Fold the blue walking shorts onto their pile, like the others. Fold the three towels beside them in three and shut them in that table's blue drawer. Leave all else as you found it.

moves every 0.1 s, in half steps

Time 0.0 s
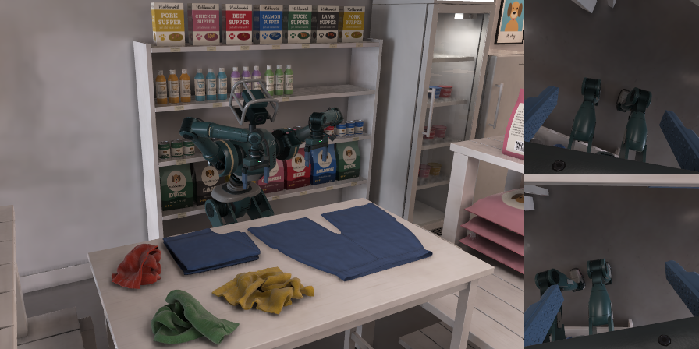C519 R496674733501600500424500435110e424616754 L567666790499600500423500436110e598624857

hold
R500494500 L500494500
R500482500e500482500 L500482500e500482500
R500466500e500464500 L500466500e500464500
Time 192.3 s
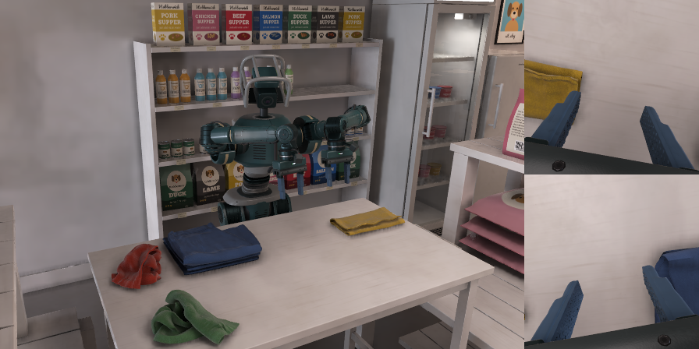C519 R526644624509599485415500448065e457602667 L570644655507599485409500459065e603597731

B509459495
B509459495
R500500500 B509458495
B509458495
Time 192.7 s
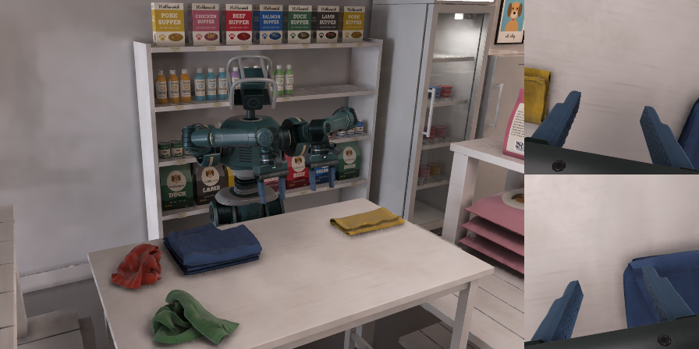C519 R509644614509599485414500449065e441602657 L554644643507599484408500461065e588597719

B509458495
B509458495
B510458495
B510459495
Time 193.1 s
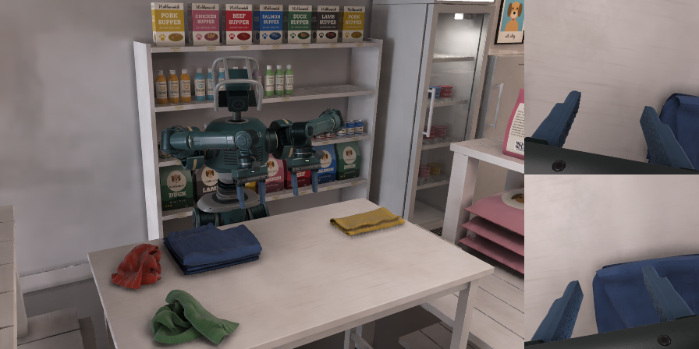C519 R492644603509598485413500450065e424602648 L537644632507599484407500462065e572597707

B509459495
B508460495
B508461495
B509462495
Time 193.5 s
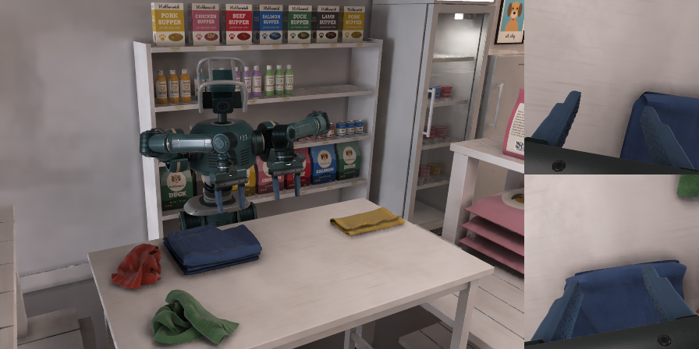C519 R476644593509598485413500452065e408602639 L521644621507599484407500463065e557597696

B509463495
B508463495
B507465495
B507466496
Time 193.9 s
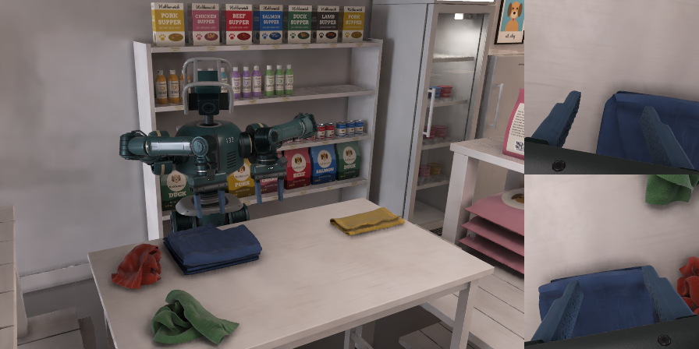C519 R461644584508599485412500453065e394602631 L506644612506599484406500465065e543597686

B508468496
B507469497
B507471497
B506473497
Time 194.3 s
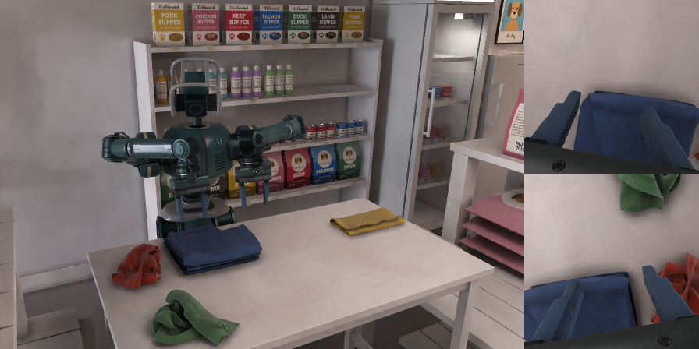C519 R448644577508599485411500454065e381602624 L494644604506599484406500466065e532597677

B506475496
B505477497
B504479497
B504481498
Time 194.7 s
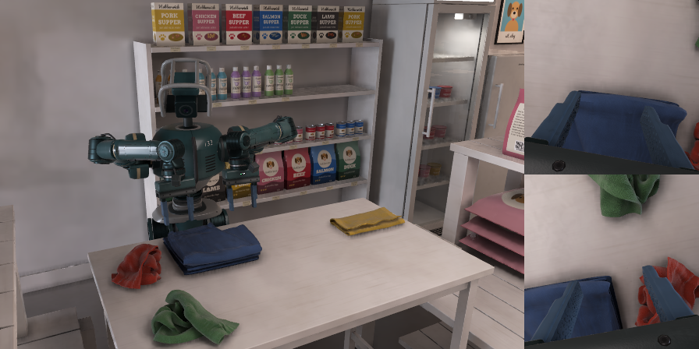C519 R439644572508599485411500455065e372602619 L485644598506599484406500467065e523597671

B504483498
B504485498
B503487498
B502490499
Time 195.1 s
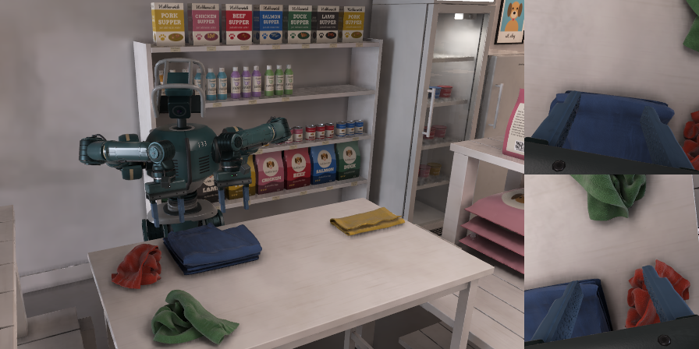C519 R433644568508599485411500455065e366602616 L479644595506599484406500467065e517597667

B501492499
B501495499
B501497500
hold
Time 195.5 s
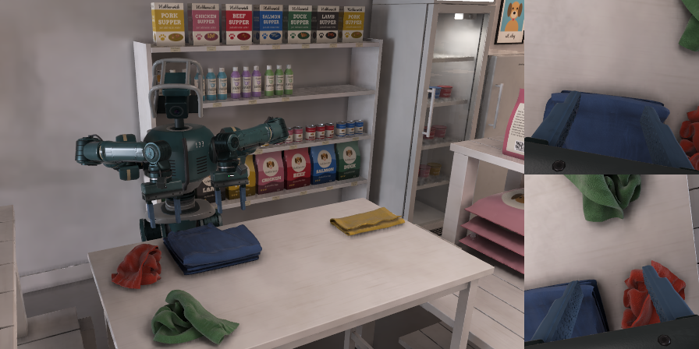C519 R431644567508599485411500455065e363602614 L477644594506599484406500467065e514597665

hold
hold
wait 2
R503502500500504500500 L504502498
R504502501502510501500 L511504495498500499500
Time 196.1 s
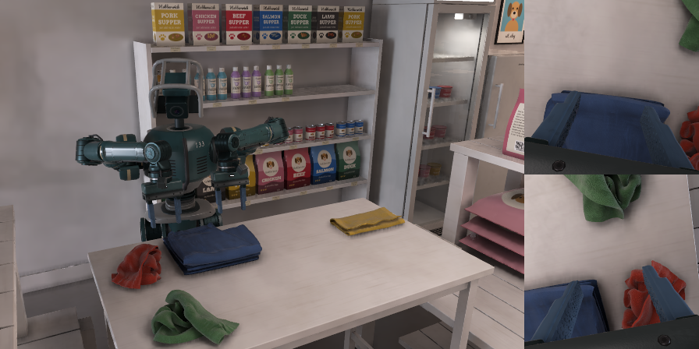C519 R431644567508599485410500456065e363602614 L478644594506599484406500467065e514597665

R506504502503516500500 L517508493496498499500
R509506501504520501497 L521510491494498498497
R512506501506526499500 L527512487494498498500
R513506502506528499500 L528514485493500495500
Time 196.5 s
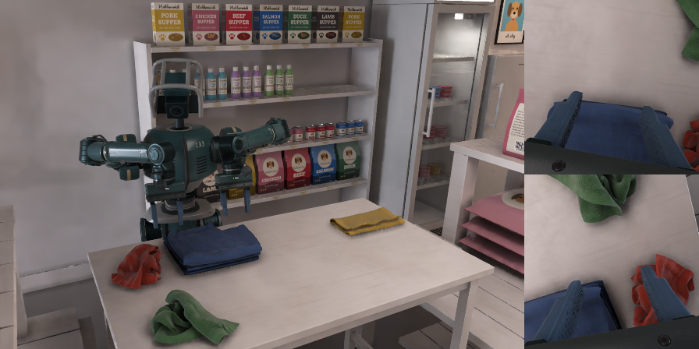C519 R433645567506599487405501470062e367603614 L482646591507598480406500466062e517598666

R515508503506530499500 L529514487492500497500
R515508503506530502500 L529514487492498497500
R513508502506530502500 L529514487492498497500
R513508502504530501497 L529514487492498497497
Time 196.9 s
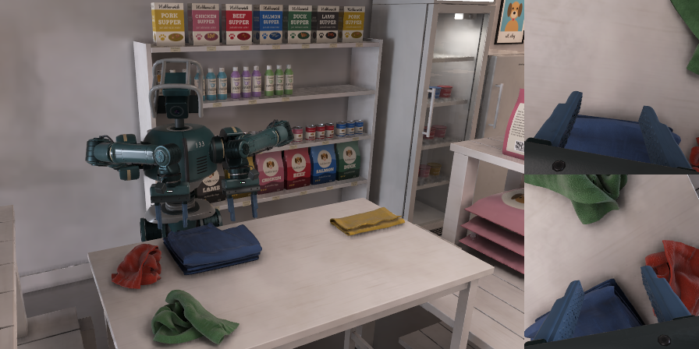C519 R436647568503599490400502491062e372603614 L488649588510596475406500465062e519600667

R513508502506530499500 L528514485492498497500
R514508500506530499500 L528514485492498497500
R514508500506530499500 L527514487492498497500
R514510500504530501500 L528514488494498498500
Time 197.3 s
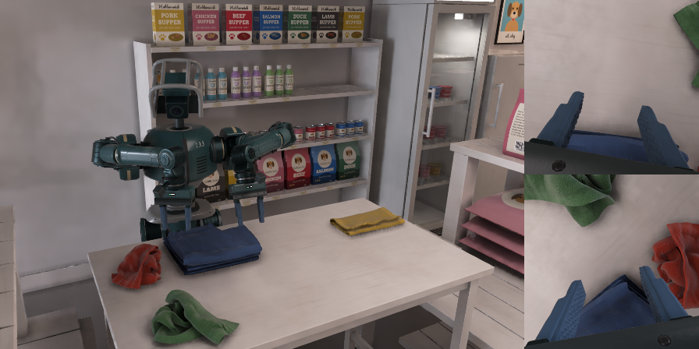C519 R439648568501600493401502513059e377604614 L494652585512595470407500464059e522602668

R513508502504530501500 L525512489494498498500
R513508502506530502496 L525512489492498497496
R516508502506530499500 L524512487492498497500
R516510502506530499500 L524514487492498497500
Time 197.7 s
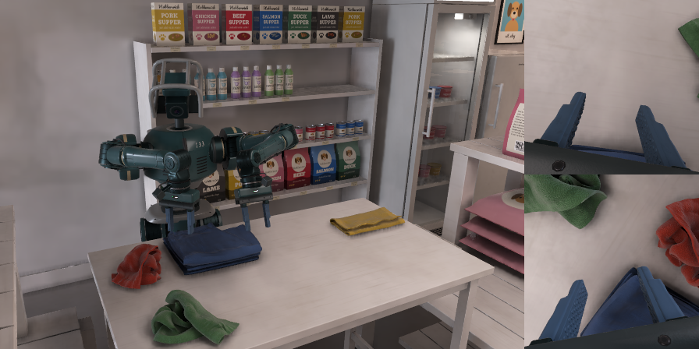C519 R442650569500600497406501535055e382606615 L499655583514593466407500462055e524603669

R514508500504530498500 L523514489493498495500
R514508500502530497500 L524514490495500497500
R516510502501530496500 L523512489496500499500
R516510502499530494500 L523512489496498499500
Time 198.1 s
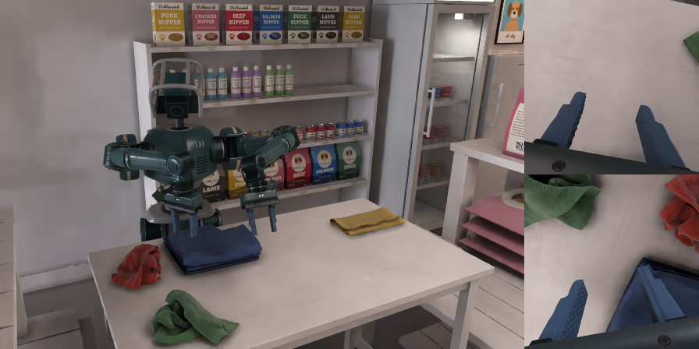C519 R445652569502600499416502554055e385607615 L504658580516591462408500462055e525605670

R514510500497530493500 L521514491495498497497
R514508500496530492497 L521514491
R514508500496528492500 L521514491497500498500
R517508500497528493500 L524514490496500499500
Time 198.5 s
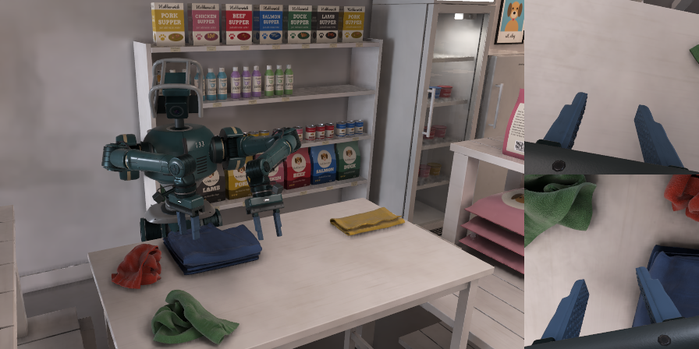C519 R448654569506600496430507571052e384607615 L508660578518590460408500461052e526607670

R517510500497530493500 L521514491496500499500
R517510500497530493500 L521512491497498498500
R514510500497530493500e499494502 L520512492497498498500
R514510500497530493500 L519514491497500498497
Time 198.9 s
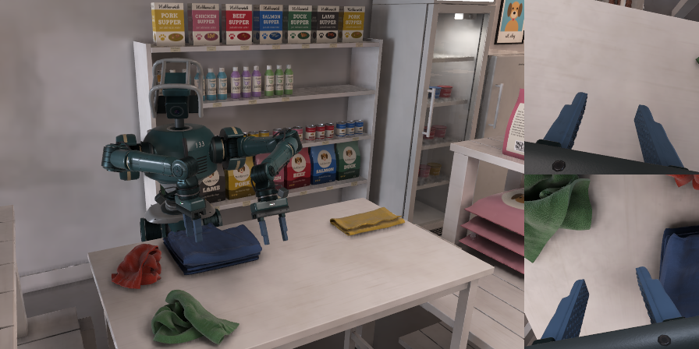C519 R452656569510599492448512584052e384607615 L513663576519588457408500460052e527609670

R517510500496530492500 L520514492497500498500
R517510500497528493500 L519512491497498498500
R517510500497528493500 L519512491496498499500
R519510501497530493497 L517512490496500499500
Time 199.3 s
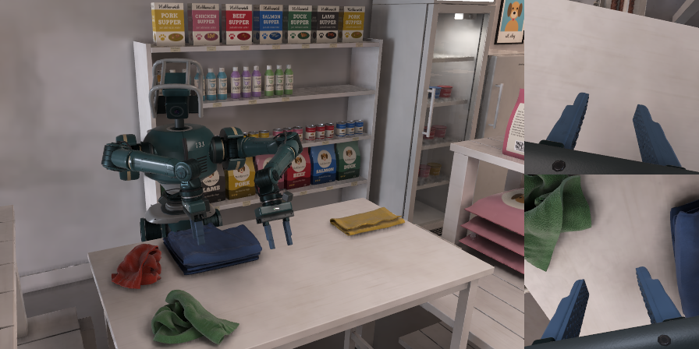C519 R455658569513598488468516593052e384607615 L517666574520587455409500459049e528611670

R519512501497530493500 L516510492497500498500
R517510500497530493500 L514510490497498498497
R514510500497530493500 L513510489497498498500
R516510502497530493500 L513510492496500499500
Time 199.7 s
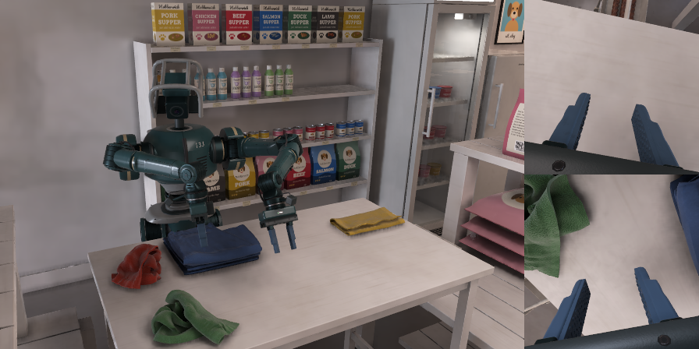C519 R459660569514597483490519598049e386607615 L520668572522586453409500458046e528613669

R519510501497528493500 L513508492496500499500
R519510501500528490500 L511508491497498498500
R517510500503528490500 L510508490497498498500
R516510499503530490497 L509508491497500498500
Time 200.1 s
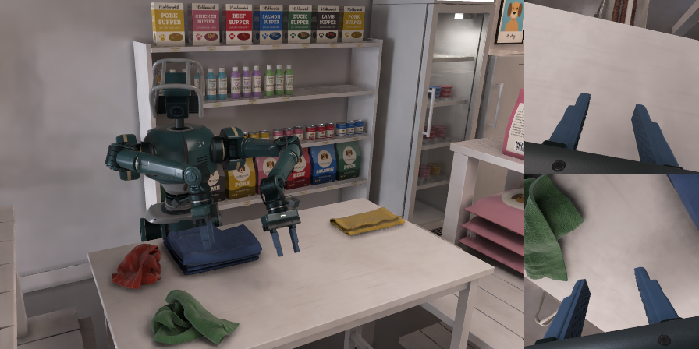C519 R463663569516596479512519597049e387608615 L522670570523584451409500458046e528614669

R519510501503528490500 L510506493497500498500
R520510502503528490500 L510506493497498498497
R519510501505528489500 L509506491496498499500
R519510501504528488500 L509508491
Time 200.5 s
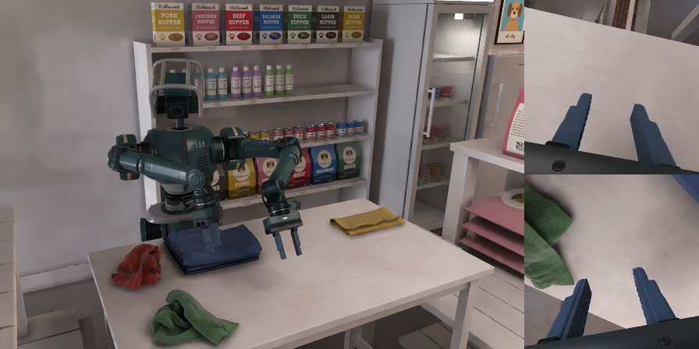C519 R467665569519596478533515593046e389609616 L524671568524583449410500457043e528616668

R519512501503528490500 L509508491497498498500
R520512502503528490497 L506506492497498498500
R519510501504530488500 L506504492497500498500
R519510501504528488500 L509504491497500498500
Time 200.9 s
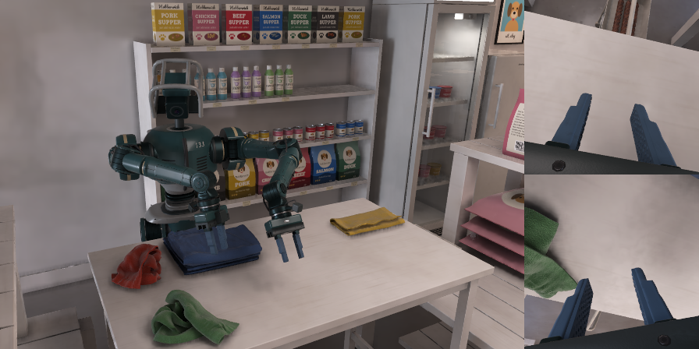C519 R471667569522594475553510584043e391610616 L526673566526581448410500456043e527617668

R520510502504528491500 L507504493497498498500
R520510502504528491500 L507504493496498499500
R517510500503526490500 L505504493
R514508500501522491500 L505504493498500499500
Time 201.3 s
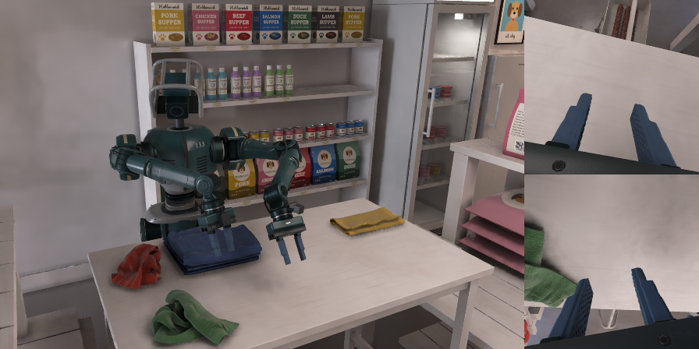C519 R475669569524593473569503572043e394611617 L527674565527580446411500455043e527618667

R510506503502516494500 L501502496498500499500
R509504501501512496500 L502502497
hold
hold
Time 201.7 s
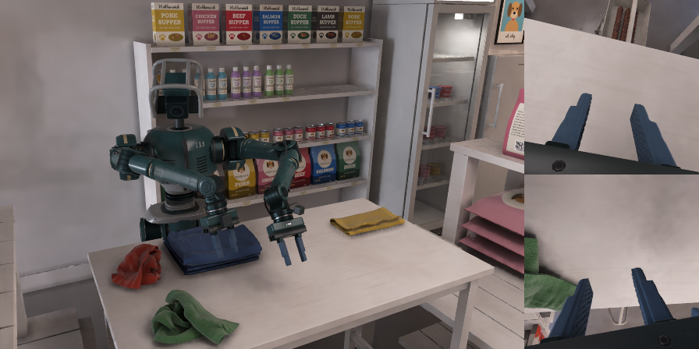C519 R477670569525593471576500565043e395612617 L528674564527579445411500455043e526618667

hold
B501499495
B502495482
B505490463
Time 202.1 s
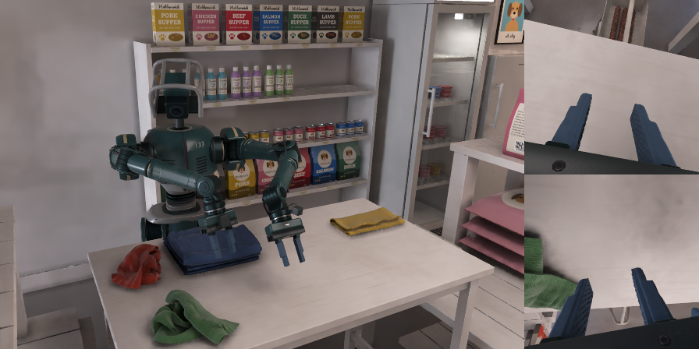C519 R474670568524593471577500564043e393612617 L525674561526579445410500457043e525618664

B506486448
B507484439
B507485440
B507487450
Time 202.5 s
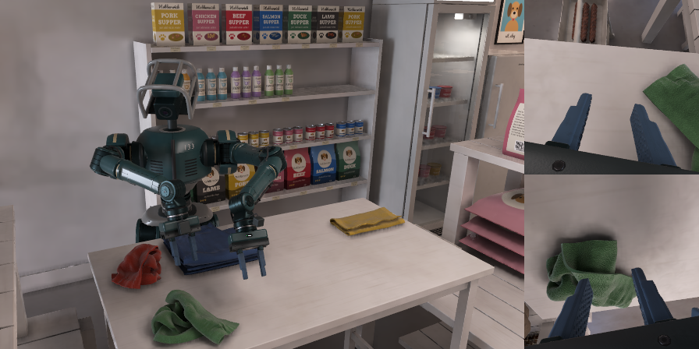C519 R443670556519593467586500550043e372612618 L492674541517579441404500472043e510618643

B505491465
B502496484
hold
hold
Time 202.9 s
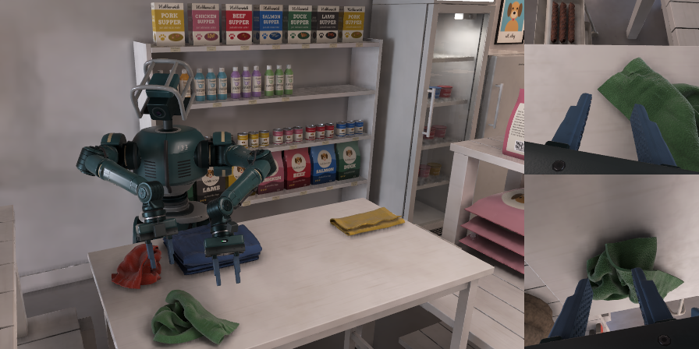C519 R430670553517593466589500545043e363612619 L479674535513579440402500478043e503618635

hold
hold
hold
hold
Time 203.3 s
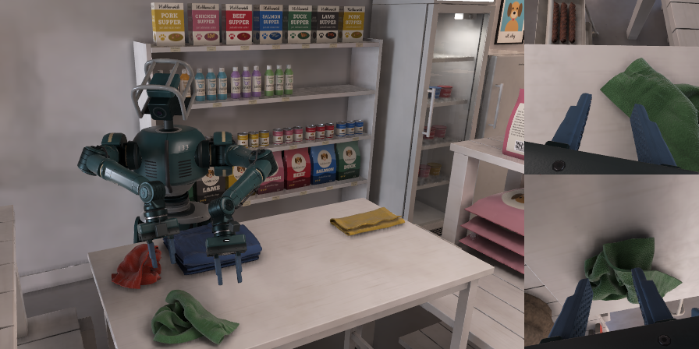C519 R431670553517593466589500545043e364612619 L479674535513579440402500478043e503618635

R501504498 L501504496
R501510496 L500508490
R502516494 L499516487
R503520492 L500520483
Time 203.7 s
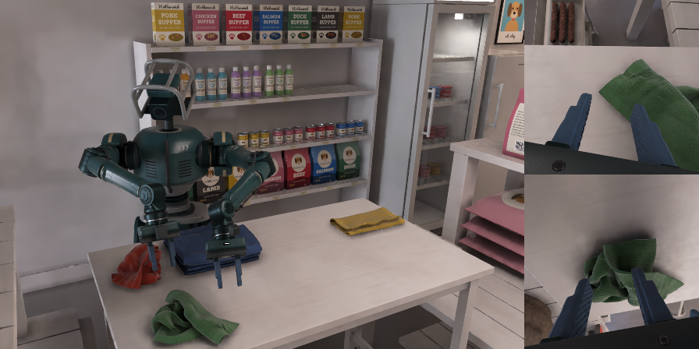C519 R431672552517593466589500545043e364613619 L479676533513579440402500478043e502620634

R504526491 L501524478
R505530489 L500526476
R505532489 L499528477
R505530489 L500530480
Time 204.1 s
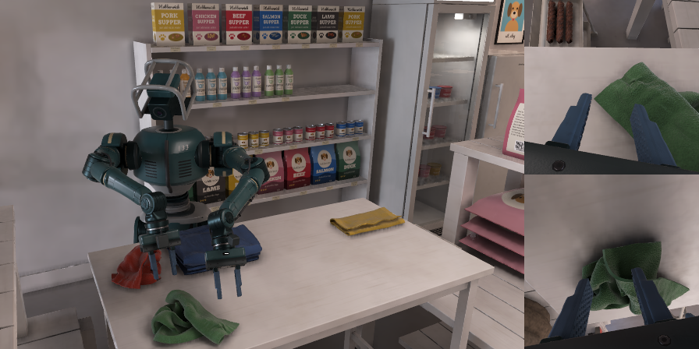C519 R432679550517593466589500545043e367617618 L479682528513579440402500478043e496624631

R505530489 L500530483
R505530489 L500528483498500499500
R504532491 L503528485
R507532490 L500528486
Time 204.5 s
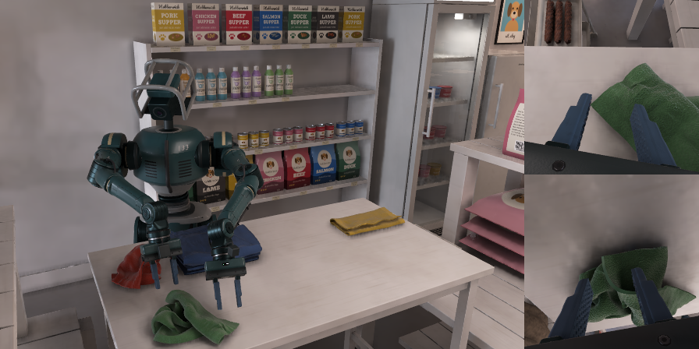C519 R433685548517593466589500545043e370622618 L479688525513579440402500478043e491630629

R505532489 L501528488
R505532489 L500528490
R504532491 L501528491
R506532492 L500530493
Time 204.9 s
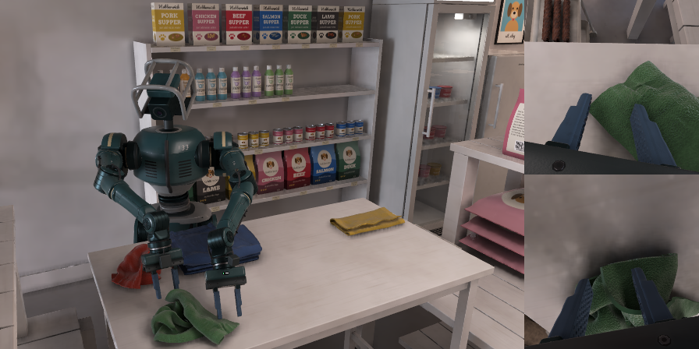C519 R434692546517593467589500545043e375628619 L479694523513579440402500478043e486635628

R507530490 L499528494
R504526491 L500524497
R502518494 L500516497
R502512497 L501512498
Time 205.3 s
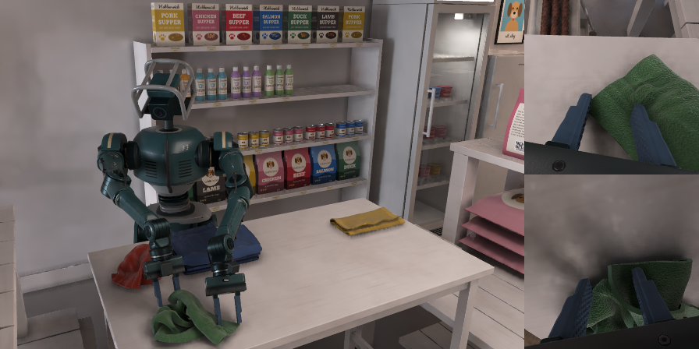C519 R435697544517593467589500545043e379633621 L479698522513579440402500478043e483639627

R501508498
R501504498500500500497 L500502500500500500497
hold
R500500500500500500490
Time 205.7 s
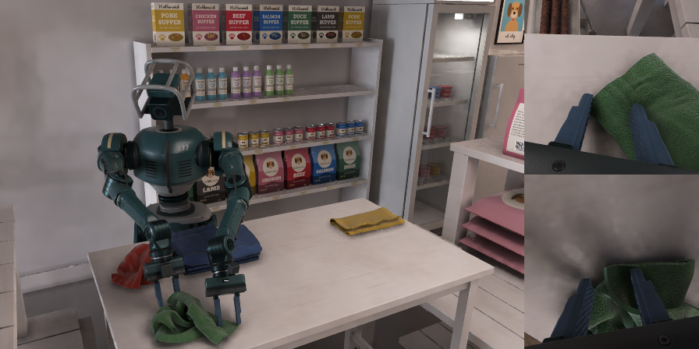C519 R435698544517593467589500545036e381635621 L479699522513579440402500478040e482639627

hold
R500500500500500500510
R500500500
hold
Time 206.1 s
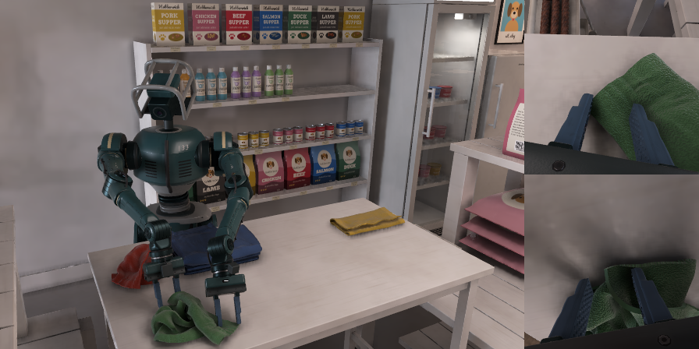C519 R435698544517593467589500545043e380635621 L479699522513579440402500478040e482639627

L501502498500500500503
hold
L500502500
L499502502501500498497
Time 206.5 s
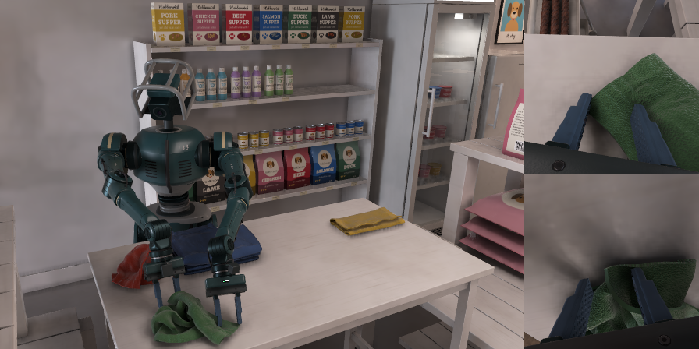C519 R435698544517593467589500545043e380634621 L479699522513579440402500478043e482639627

hold
L500500500500500500490
hold
L501502498500500500509
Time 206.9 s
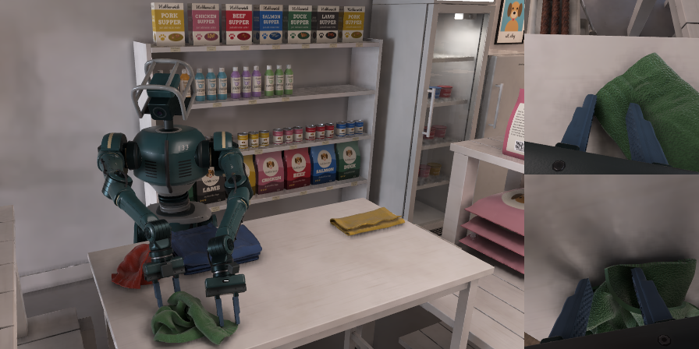C519 R435698544517593467589500545043e380634621 L479699522513579440402500478033e482639627

L500502500
hold
hold
L494500498
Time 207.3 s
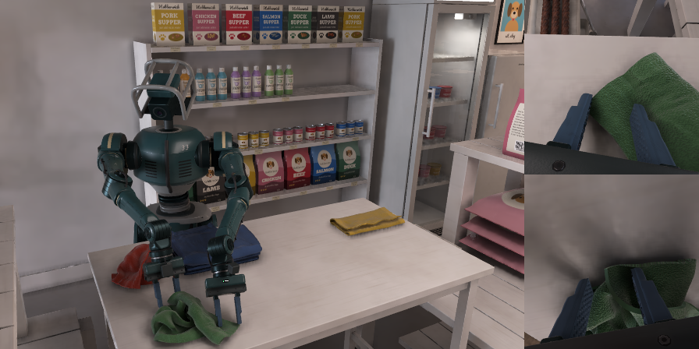C519 R435698544517593467589500545043e380634621 L479699522514579440402500478042e482639627

L488500496
L488500496
L494500498500500500503
hold
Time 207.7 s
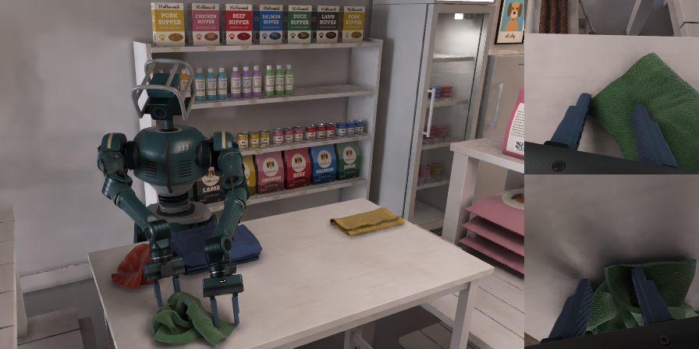C519 R435698544517593467589500545043e380635621 L477699521513579440402500478045e480640627

hold
L502500501500500500497
hold
hold
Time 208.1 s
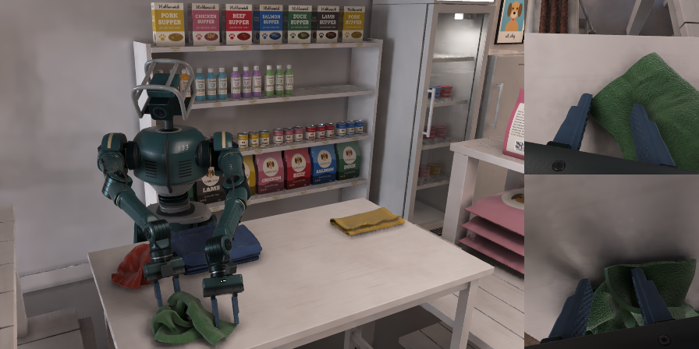C519 R435698544517593467589500545043e380634621 L478699521513579440402500478042e481640627

hold
L500504500
L500506500
L500506500500500500503
hold
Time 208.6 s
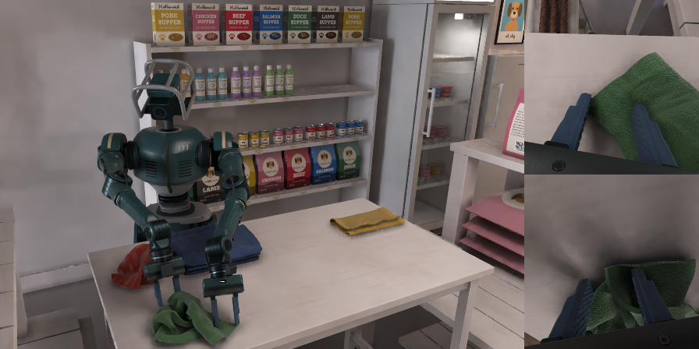C519 R435698544517593467589500545043e380634621 L478699521513578439402500478045e480640627

hold
L500506500503500500497
hold
L499506502500500500500
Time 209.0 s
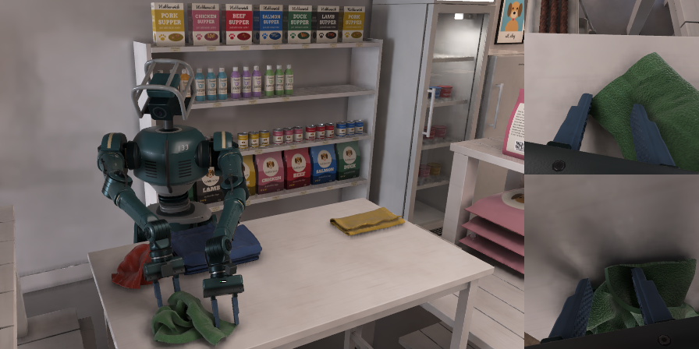C519 R435698544517593467589500545043e380635621 L478699521513579440402500478042e479640627

hold
hold
R500500500500500500496 L500504500503500500497
L500506500
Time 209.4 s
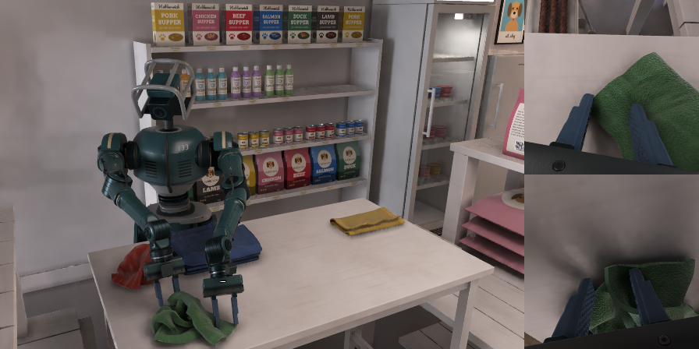C519 R435698544517593467589500545039e380634621 L478699521513579440402500478039e480640627

R501500498
L499506502
hold
R500502500
